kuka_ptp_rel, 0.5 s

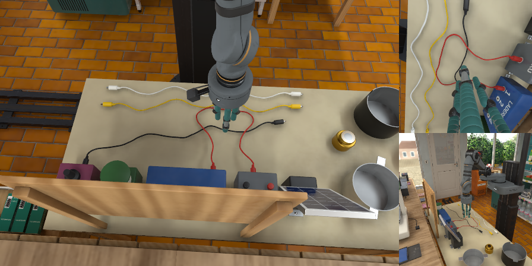R joints 8 -42 46 120 3 14 -134, 482 169 85, 1 3 -100, 38 93 3, 36. Torso joints 869. Base. Camera 866 170 776, -43 -9 -90, -20 98 0

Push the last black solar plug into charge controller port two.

PTP_REL {A1 -12.38, A2 -3.96, A3 2.17, A4 -5.49, A5 -1.70, A6 3.57, A7 6.36}
